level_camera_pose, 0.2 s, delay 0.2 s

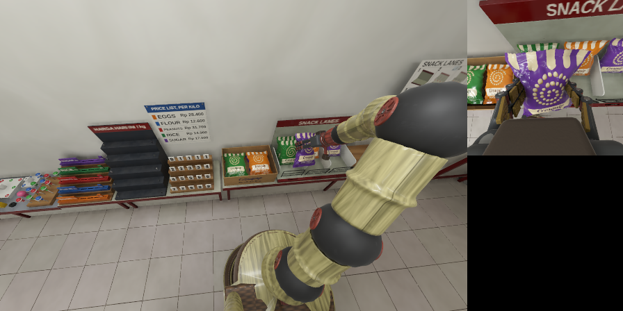R 408 678 576, -8 86 50, 99 4 10, 83. Base. Head -6 53. Camera 1792, 0 80 60, 100 0 0
R602669394492586550599504510083 B500500500 E500500

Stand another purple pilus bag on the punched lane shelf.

R627670400492575566600502510082
